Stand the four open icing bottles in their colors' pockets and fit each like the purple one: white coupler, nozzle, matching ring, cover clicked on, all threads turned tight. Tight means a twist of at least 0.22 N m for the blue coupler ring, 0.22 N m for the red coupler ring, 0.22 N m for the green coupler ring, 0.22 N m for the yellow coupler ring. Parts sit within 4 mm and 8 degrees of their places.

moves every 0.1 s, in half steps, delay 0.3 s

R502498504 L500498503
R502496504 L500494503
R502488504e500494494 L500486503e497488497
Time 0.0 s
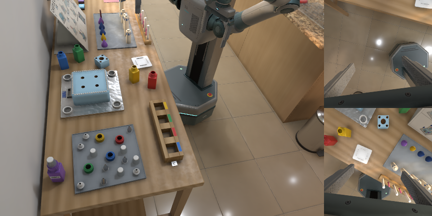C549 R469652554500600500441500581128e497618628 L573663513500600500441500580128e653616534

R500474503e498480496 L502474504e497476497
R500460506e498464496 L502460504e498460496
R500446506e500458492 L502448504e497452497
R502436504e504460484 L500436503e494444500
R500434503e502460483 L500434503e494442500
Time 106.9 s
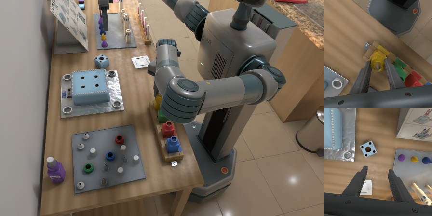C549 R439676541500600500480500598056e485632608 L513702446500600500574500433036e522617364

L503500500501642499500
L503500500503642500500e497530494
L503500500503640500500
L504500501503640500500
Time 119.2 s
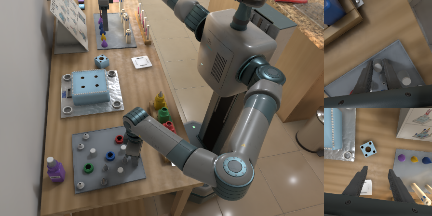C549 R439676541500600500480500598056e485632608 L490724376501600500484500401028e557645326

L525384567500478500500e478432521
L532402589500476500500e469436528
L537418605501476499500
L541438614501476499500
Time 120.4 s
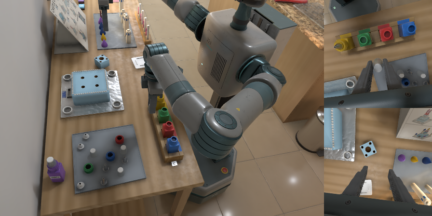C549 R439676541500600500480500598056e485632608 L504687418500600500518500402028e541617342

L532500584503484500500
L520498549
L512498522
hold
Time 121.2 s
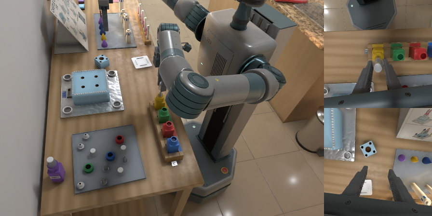C549 R439676541500600500480500598056e485632608 L513686446500600500535500406028e526609363

L501516501e494506503
L501534501
L504548501
L503548500
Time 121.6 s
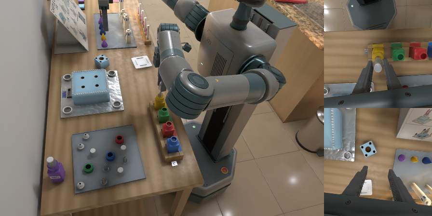C549 R439676541500600500480500598056e485632608 L513686446500600500535500406028e525610363

L503542500
L503538500
L504532498
L503526500
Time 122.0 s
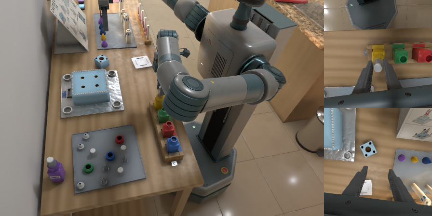C549 R439676541500600500480500598056e485632608 L513694447500600500535500406028e524613363

L504524498
hold
hold
L501512501
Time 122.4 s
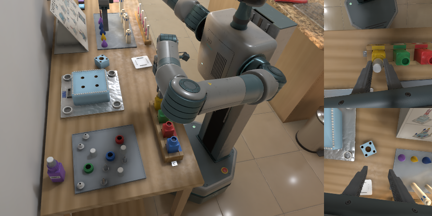C549 R439676541500600500480500598056e485631608 L513698447500600499535500406030e522616364

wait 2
L501502501
L501492501
L501484501
L503478500
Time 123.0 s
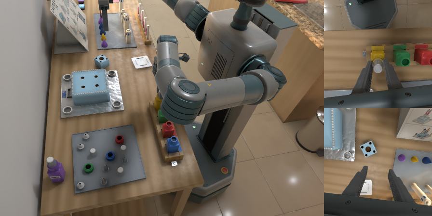C549 R439676541500600500480500598056e485632608 L513698446500600500535500406029e522617364

L503478500
hold
hold
hold
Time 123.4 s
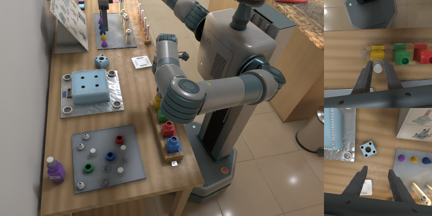C549 R438676541500600500480500598056e485632608 L513697447500600500535499406029e522616364

hold
L503508500
L503516500
L503518500
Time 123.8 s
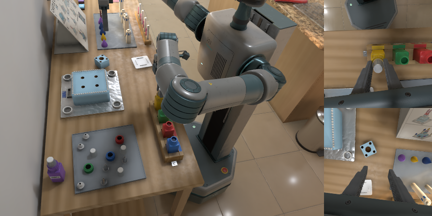C549 R439676541500600500480500598056e485632608 L513696446500600500535500406029e523615363

L503512500500500500510
hold
hold
hold
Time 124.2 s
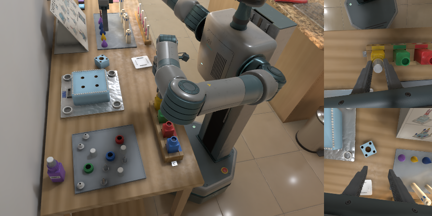C549 R439676541500600500480500598056e485632608 L513698446500600500535500406029e522617363

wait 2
L503494500
L503472500e508476500
L500448497500498500500
L478432485500494500500
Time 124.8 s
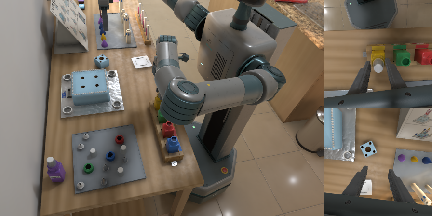C549 R439676541500600500480500598056e485632608 L513699447500600500535500406039e522617364

L455432472500490500497
L425452455500486500500
L404474442501484501500
L391490435501482501500e512516475
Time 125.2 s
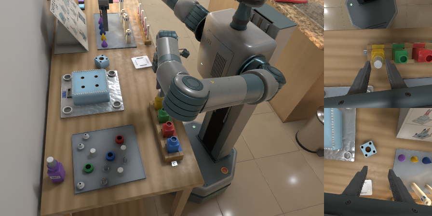C549 R439676541500600500480500598056e485632608 L512692446500600500536500407039e524612363

L387498431500480500500
L385498432499480501500
L385500432499480501500
L385500432499482501500e489522503
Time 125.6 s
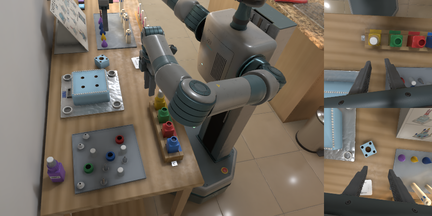C549 R439676541500600500480500598056e485632608 L497686438501600501544500410036e527613358

L387502431500482503497e485518511
L387504431499480501500e480518519
L387508434497480503500e471524528
L387516434497480503500e466530534
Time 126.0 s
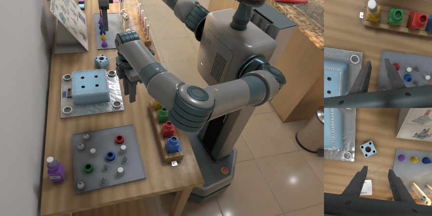C549 R439676541500600500480500598056e485632608 L477686426501600501554500416036e527616357

L388526435499480504500e466530537
L393540436500480503500
L400554440500480503500
L416576450497482503500
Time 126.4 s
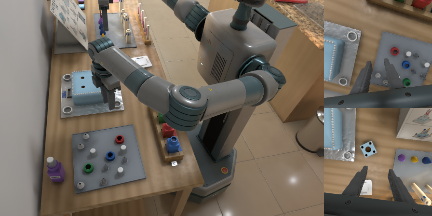C549 R439676541500600500480500598056e485632608 L455688414501600501564500423033e522621362

L435594462497482503500
L459594476497484503500
L480578489499488501500e485546519
L496548496
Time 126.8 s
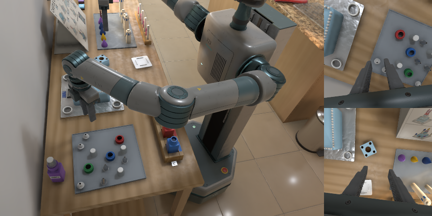C549 R439676541500600500480500598056e485632608 L440695405501600501572500430033e517627367

L500522500
hold
hold
L503500500
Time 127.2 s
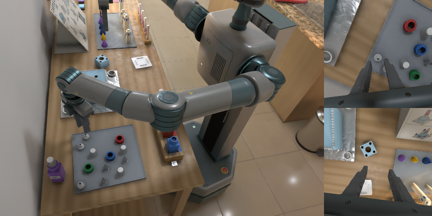C549 R439676541500600500480500598056e485632608 L435709402501600500577499436033e514635371

hold
L504510498500500503497
L504528501
L504544501
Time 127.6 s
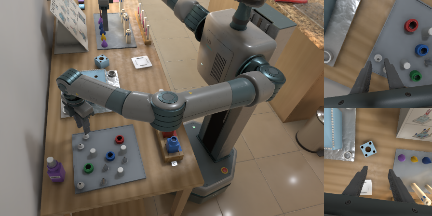C549 R439676541500600500480500598056e485632608 L434710402501600500577500436033e514636371

L503552500500500500500
L503548500
L503538500
L503526500
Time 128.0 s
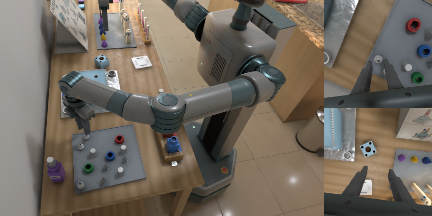C549 R439676541500600500480500598056e485632608 L435714402500600500577500436030e514638370

L504514498
hold
hold
L503498500500500500470
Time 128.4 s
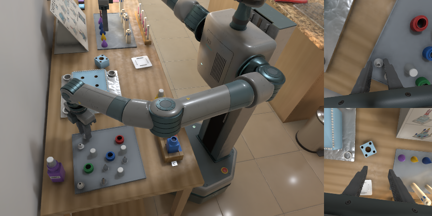C549 R439676541500600500480500598056e485632608 L435722402500600500577500436030e513643370

hold
hold
hold
hold
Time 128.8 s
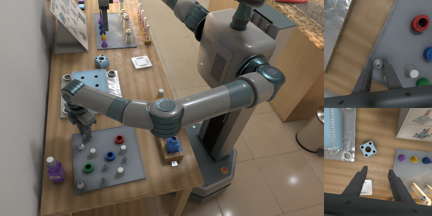C549 R439676541500600500480500598056e485632608 L435723402500600500577500436015e514643370

hold
L503470500
L506440500500498500500e497466506
L514402502500494500500e504442498
L529382507500488500500e512428490
L553378516500482500500e524426474
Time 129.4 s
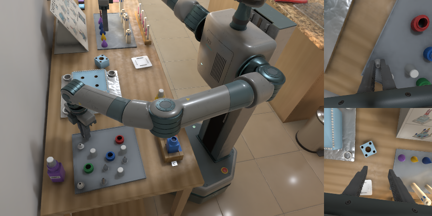C549 R439676541500600500480500598056e485632608 L435722402500600500577500436014e513643370

L576388521500478500500e537426460
L597406527501478499500e543434453
L613422531501478499500e549440450
L625440536501478499500e552448450
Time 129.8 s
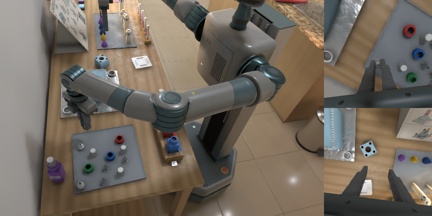C549 R439676541500600500480500598056e485632608 L438704404500600500580500441014e516631367

L630452539501476499500e551454454
L635464540503476497500e549458458
L636472541503476497500
L637480540501476496500
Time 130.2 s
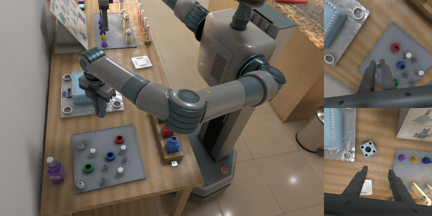C549 R439676541500600500480500598056e485632608 L455690409499600500588501452014e525620358

L639486541500476497500
L639492541500476497500e536468479
L639496541501478499500e533468485
L639496541501478499500e529466489
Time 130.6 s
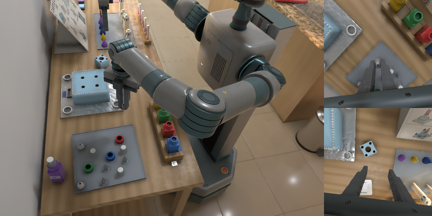C549 R439676541500600500480500598056e485632608 L478685415499600500593501464014e534612351

L635498540501478499500e524468495
L616500534501480499500e517472499
L592500527503484497500
L557500518
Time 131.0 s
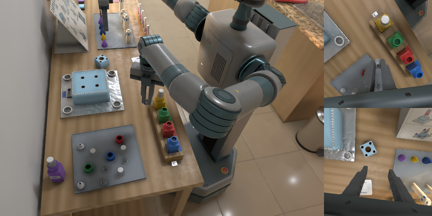C549 R439676541500600500480500598056e485632608 L503684423499600500598501479014e541605347

hold
hold
hold
hold
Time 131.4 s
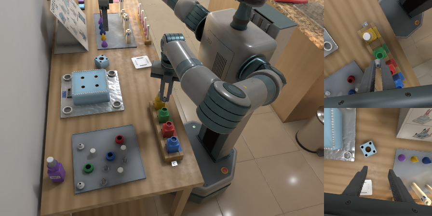C549 R439676541500600500480500598056e485632608 L517684427499600500599501487014e543602347

L503522500
L501542501
L501556501
L501552501
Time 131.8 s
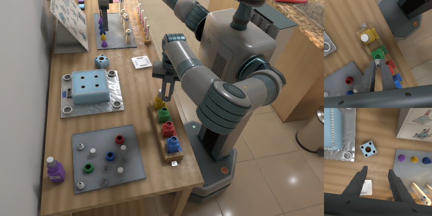C549 R439676541500600500480500598056e485632608 L518684428500600501599500487014e543602347

L503546500
L504540498
L503536500e487520505
L503532500
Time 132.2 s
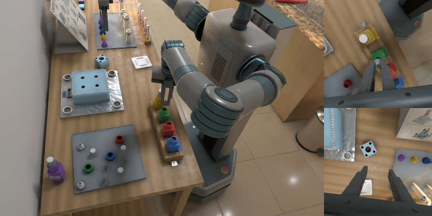C549 R438676541500600500480500598056e485632608 L517693428500600501599500487014e539608347

L501522499
hold
hold
hold
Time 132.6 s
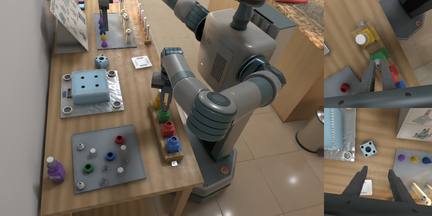C549 R439676541500600500480500598056e485632608 L517699428500600501599500487014e537611348

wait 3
L501500499
hold
hold
L503500500500500500513
L503498500
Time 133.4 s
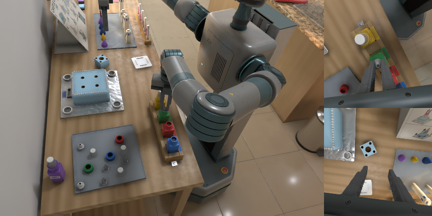C549 R439676541500600500480500598056e485632608 L517700428500600501599500487014e537611348

hold
hold
hold
L503494500
L501472499
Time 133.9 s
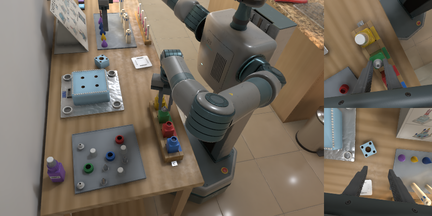C549 R439676541500600500480500598056e485632608 L517700428500600501599500487027e537611348

L497452492500498500500
L476452461500492500500
L452466428500484500504
L432484402500476500500e550514451
L425494393500470500505e546518456
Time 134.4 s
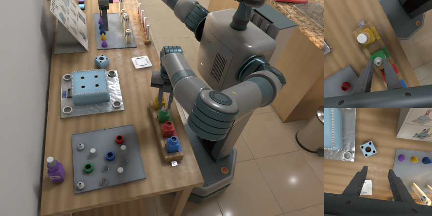C549 R439676541500600500480500598056e485632608 L517695427500600500599500488027e539609348

L423498391499468501500e540516463
L422500393499466501503
L422502393499466501500
L423508391499466501500
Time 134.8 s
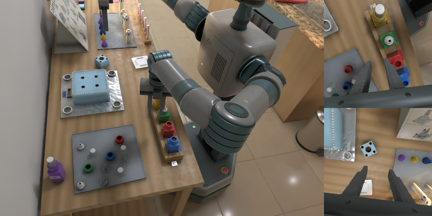C549 R439676541500600500480500598056e485632608 L505692412501600501600499502033e547610340

L423518391499466501500
L425532395499466501500e498532490
L433556408499468501500e491534495
L446576423499468501500e483544498
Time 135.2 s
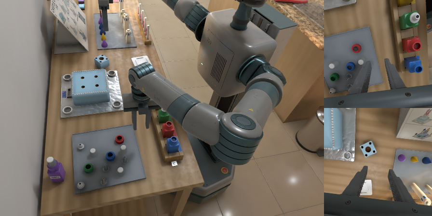C549 R439676541500600500480500598056e485632608 L492693394501600501598499522036e552614335

L467580450497472503500
L483572474497478503500
L495546490
L500522497499494501500
